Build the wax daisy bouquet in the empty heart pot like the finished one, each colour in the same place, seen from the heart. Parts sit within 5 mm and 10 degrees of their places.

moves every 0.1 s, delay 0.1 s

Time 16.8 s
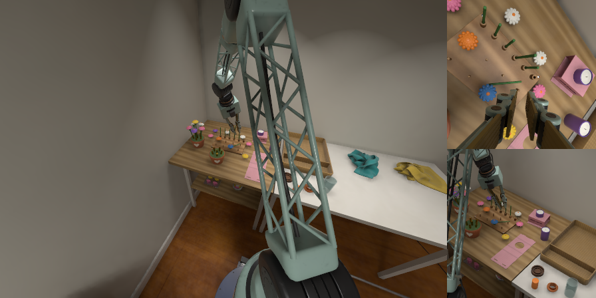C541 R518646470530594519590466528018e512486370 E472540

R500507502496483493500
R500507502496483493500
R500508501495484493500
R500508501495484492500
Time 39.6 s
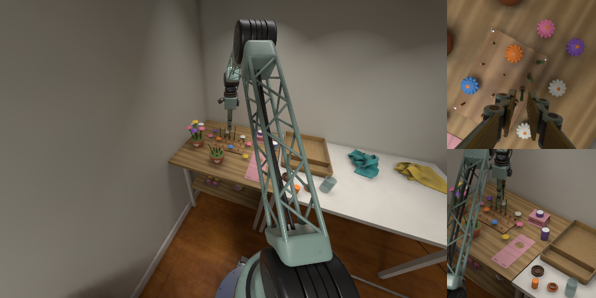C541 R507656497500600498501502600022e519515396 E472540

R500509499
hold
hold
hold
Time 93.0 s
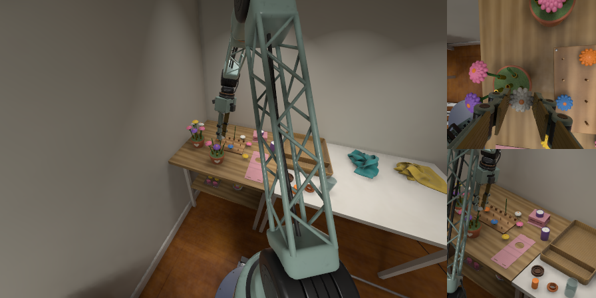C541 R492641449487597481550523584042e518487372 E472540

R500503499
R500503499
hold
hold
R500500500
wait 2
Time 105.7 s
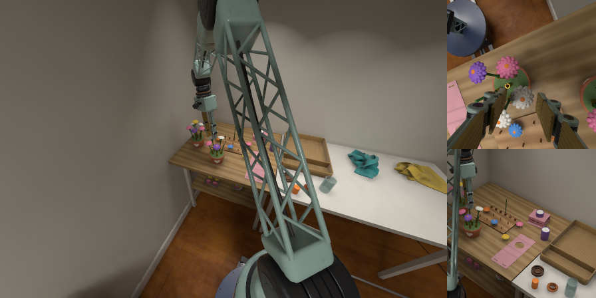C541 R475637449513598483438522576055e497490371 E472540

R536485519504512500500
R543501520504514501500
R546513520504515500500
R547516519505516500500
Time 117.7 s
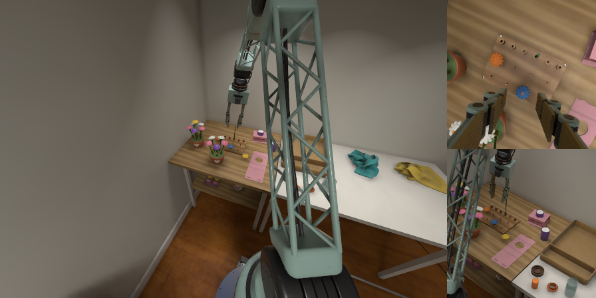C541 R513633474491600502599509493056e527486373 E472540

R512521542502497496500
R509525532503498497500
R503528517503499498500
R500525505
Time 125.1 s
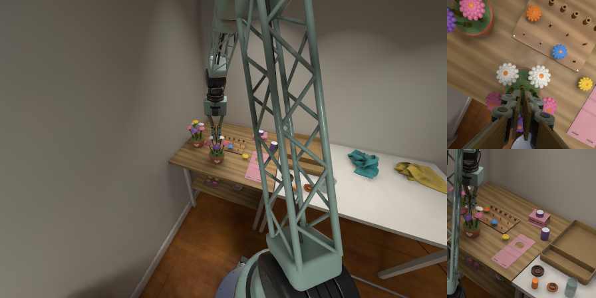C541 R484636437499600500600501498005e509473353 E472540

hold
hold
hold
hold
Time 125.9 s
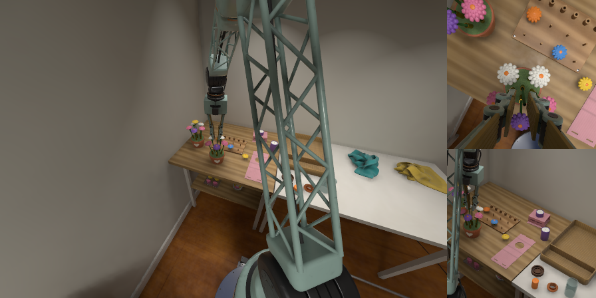C541 R484633437498600500600502498022e510472352 E472540

R524475503500498500500
R536492504500497499500
R543509505500497499500
R545522506499496499500
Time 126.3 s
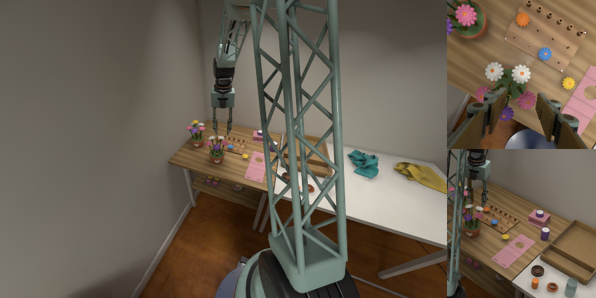C541 R496626439498600500600502501056e516468348 E472540

R544525505500496499500
R541529505500496499500
R539531504500497498500
R538534505501497498500
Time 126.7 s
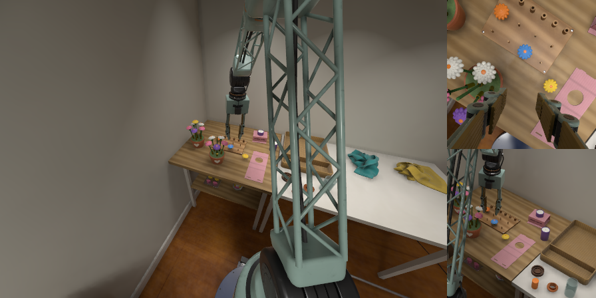C541 R514637441498600499600502507056e524471354 E472540

R535536504501496498500
R532538504501496498500
R527539503501497498500
R520537502501497499500
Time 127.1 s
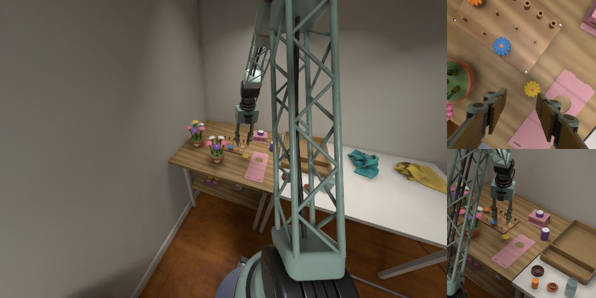C541 R529653442499600499599501513056e532478364 E472540

R513532501501497499500
R507524501
R502515500
R501507499
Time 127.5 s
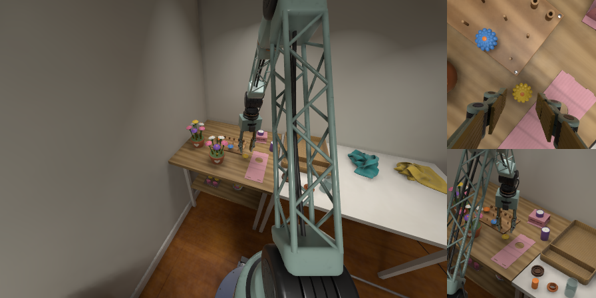C541 R534665443499600500599501516056e535486372 E472540

R500503500
hold
hold
R500509500
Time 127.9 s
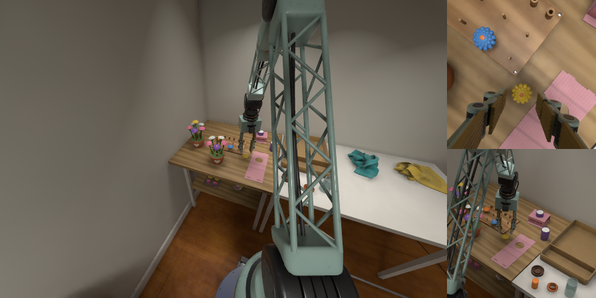C541 R534666443500600500599500516056e535486373 E472540

R501519499
R501524499
R500520499
R500516500
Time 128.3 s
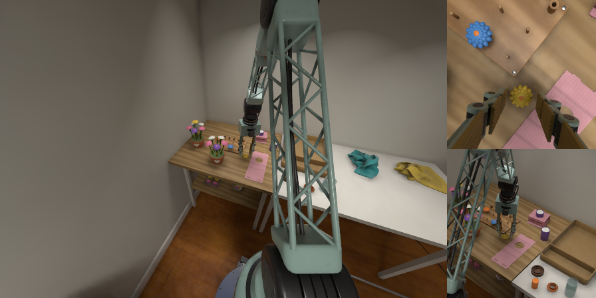C541 R534674443500600500599500516056e535490377 E472540

R500512500
R500506500
hold
hold
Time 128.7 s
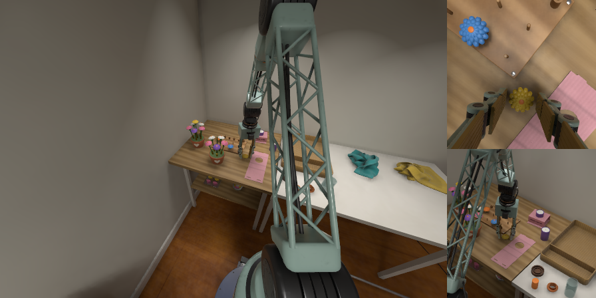C541 R534678443500600500599500516056e535493380 E472540

R500500500
R500500500500500500485
hold
hold
hold
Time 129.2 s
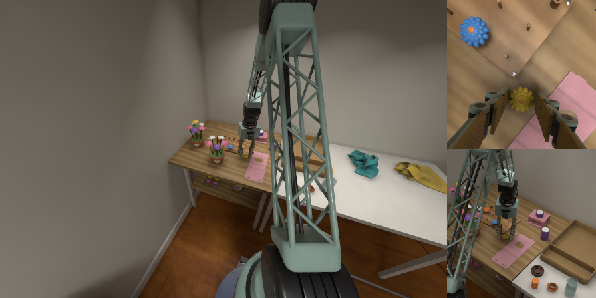C541 R534678443500600500599500516045e535493380 E472540

hold
hold
R500488500
R499475500
R496461499
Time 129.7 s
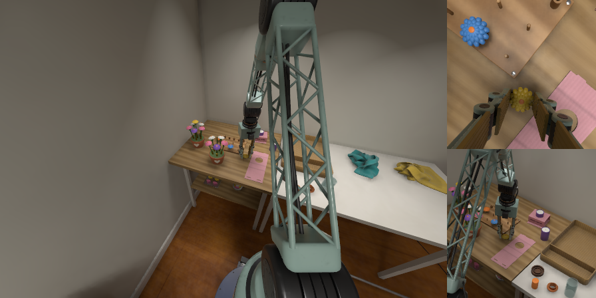C541 R534676442500600500599500516042e535492379 E472540

R491455499
R484452498
R477453497500500501500
R471457496
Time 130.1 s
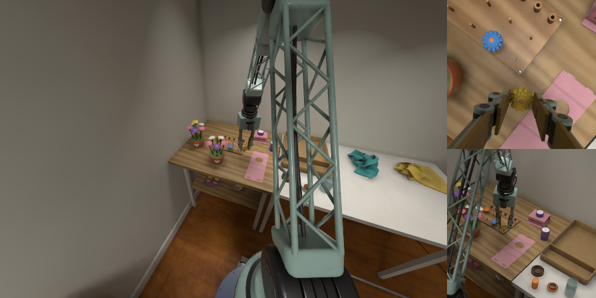C541 R530658442500600501599500516042e532481368 E472540

R468460495
R463464495499500501500
R461466495499500502500
R459468494500500502500
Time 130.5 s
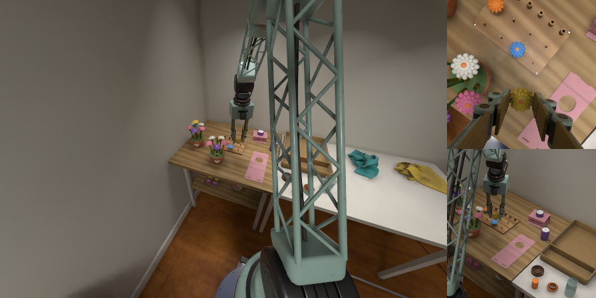C541 R517640440499600502599501515042e526472356 E472540

R458471494
R456474493
R457477495499499502500
R462483495
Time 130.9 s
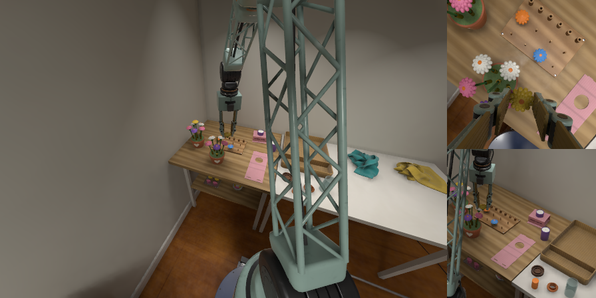C541 R499627438499600502599501515042e518467347 E472540

R470490496500500502500
R482501498
R493508500
R499509501499500502500
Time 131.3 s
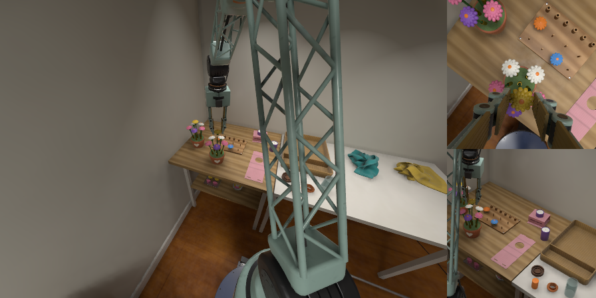C541 R486622436498600503599502516042e513466344 E472540

hold
hold
hold
hold
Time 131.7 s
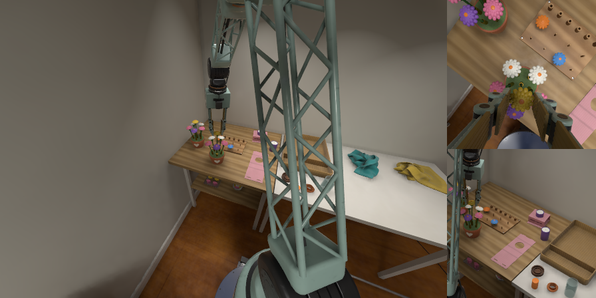C541 R486624436496600502599503516042e513467345 E472540

R500501500
R499502500
R499504500
R500505500
R500505500
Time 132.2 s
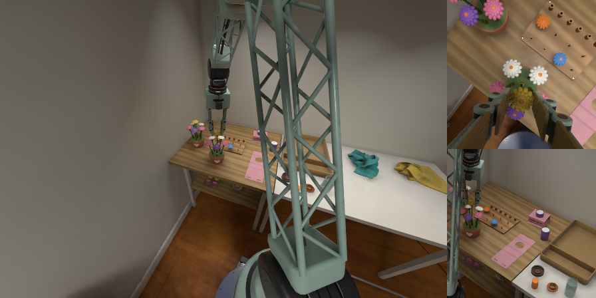C541 R485625436496600502599503516042e513467346 E472540

R500504500
R500505500
R500505500
R498504501500500499500
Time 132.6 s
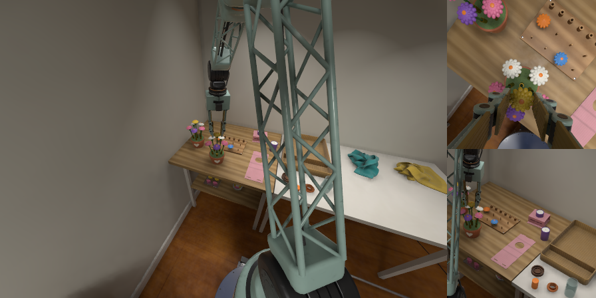C541 R485628436496600502599503516042e512468347 E472540

R497502501499500498500
R496502501499500497500
R497503502
R497503502499500498500
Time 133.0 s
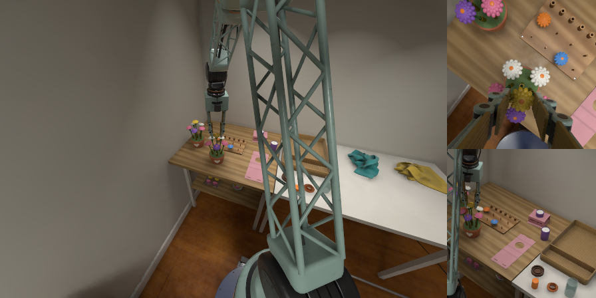C541 R484629436499600501599501516042e511469348 E472540

R497503502499500498500
R497503501499500498500
R499503500
hold
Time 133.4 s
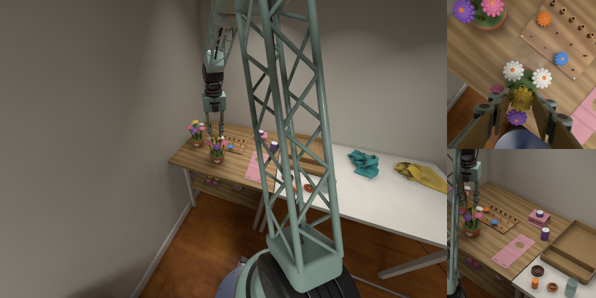C541 R483630437502600499599499516042e508471350 E472540

hold
hold
R500501500500500500513
hold
hold
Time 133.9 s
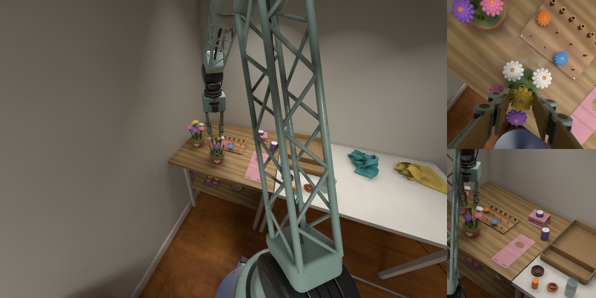C541 R483631437502600499599498516042e508471351 E472540

hold
hold
hold
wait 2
R500490500
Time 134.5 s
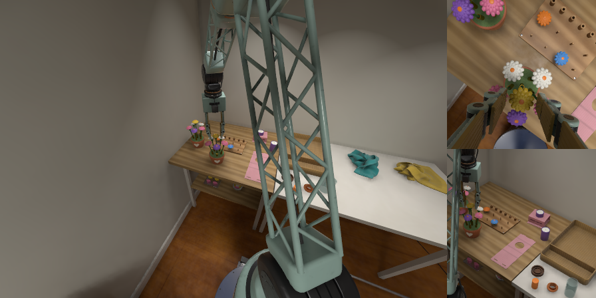C541 R483631437502600499599498516055e508471351 E472540

R500479501
R500467502
R499461505
R498459508
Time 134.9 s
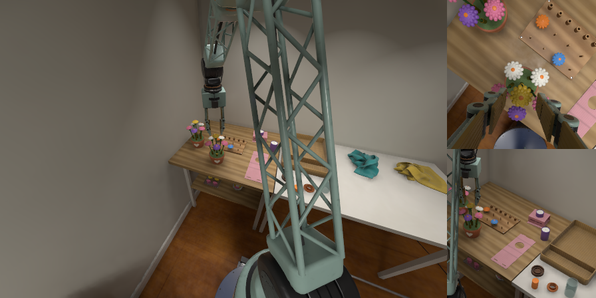C541 R483623438502600500599498516055e509469347 E472540

R497460512
R497468514
R497475514
R498484512
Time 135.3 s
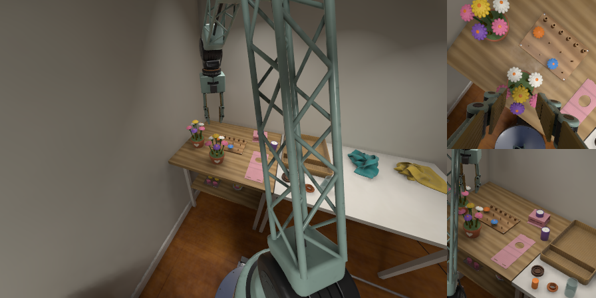C541 R482606442502600500599498516055e511466343 E472540

R499491509
R499497505
hold
R500501500
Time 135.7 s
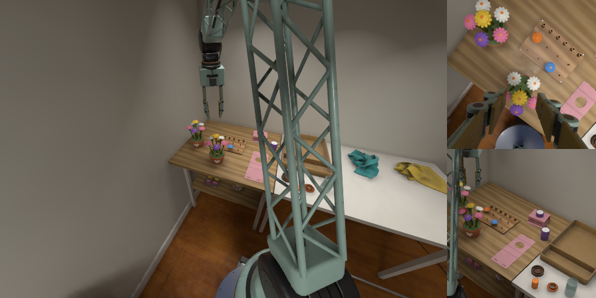C541 R481601446502600499599498516055e511467344 E472540

hold
hold
hold
hold
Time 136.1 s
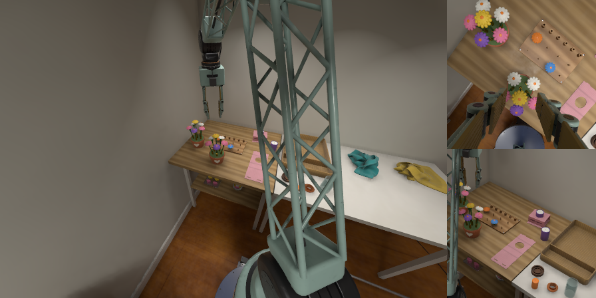C541 R481601446502600499599498516055e511467344 E472540

hold
hold
hold
hold
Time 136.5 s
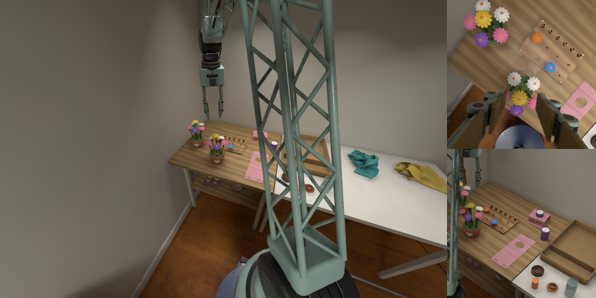C541 R481601446502600499599498516055e511467344 E472540

hold
hold
hold
hold
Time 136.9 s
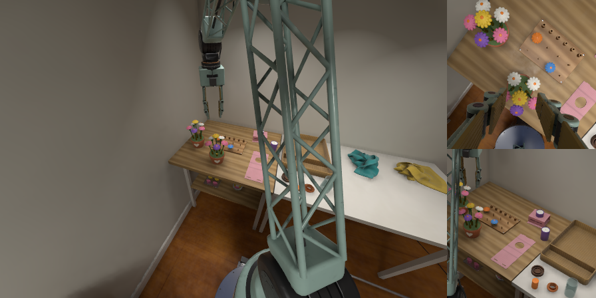C541 R481601446502600499599498516055e511467344 E472540

done
